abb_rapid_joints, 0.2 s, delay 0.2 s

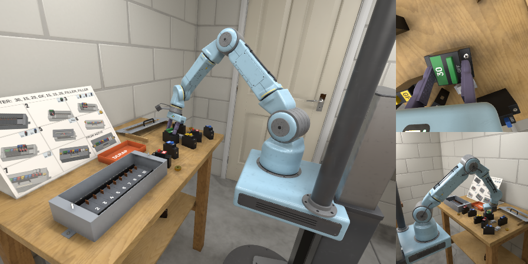R joints 26 44 18 102 11 39 72, 595 -49 963, 15 38 -91, 93 -38 0, 44. Torso joints 595. Camera 104 747 1325, 35 -86 -37, -91 -40 6
MoveAbsJ [26.0,43.7,18.1,102.4,11.3,38.6,71.5], vmax, fine, tool0;
g_MoveTo 43.6;
Set_torso [594.7];

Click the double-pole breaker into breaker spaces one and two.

MoveAbsJ [26.0,43.1,18.0,102.6,11.2,39.0,71.5], vmax, fine, tool0;
g_MoveTo 33.8;
